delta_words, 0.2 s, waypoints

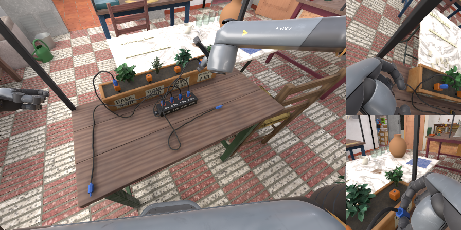R 125 366 539, -39 79 47, 70 -7 71, 3, tips 16 31 107, 25 57 109, 6 45 64, -14 43 56. L -388 324 307, 89 38 25, 44 -60 -67, 13, tips 17 -26 108, 26 -67 108, 6 -44 75, -13 -40 66. Base. Camera 1331, 0 80 60, 100 0 0

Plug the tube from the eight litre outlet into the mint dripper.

R left 25 up 5 near 3 cw 6 tipleft 7 close 3t502504498i500496498m500500500r500500500 L right 0t500500500i500499500m500500500r500500500 B500500500
